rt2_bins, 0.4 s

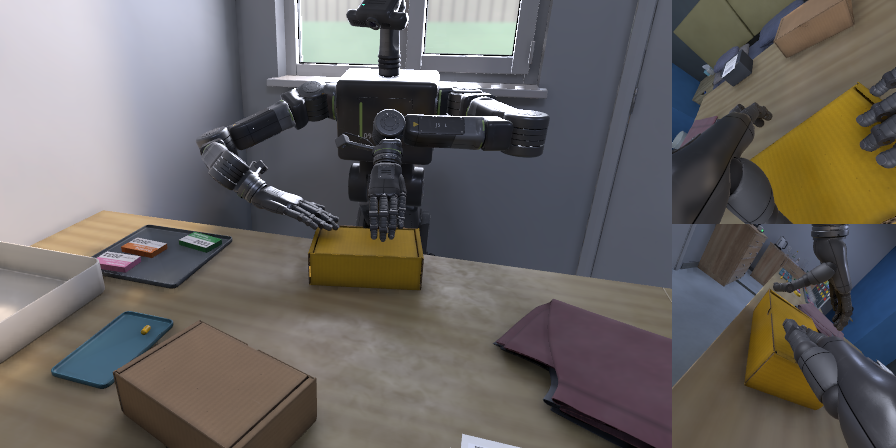R 521 -130 853, 3 34 -94, 11 94 34, 25, tips 55 104 74, 27 142 99, 6 146 110, -17 142 101, -40 123 85. L 546 52 904, 7 1 -100, -99 -13 -7, 96, tips 15 37 106, 21 -130 107, 4 -131 108, -13 -130 104, -30 -123 86. Base. Camera 1480 178 1321, -89 -21 -40, -23 97 0

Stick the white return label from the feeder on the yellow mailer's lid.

0 128 128 129 128 128 128 180 128 128 128 128 128 128 128 131 125 128 129 128 128 128 128 128 128 128 128 128 128 0 128 128 128 128 128 128 128 128 128 128 128 128 128 128 128 128 128 128
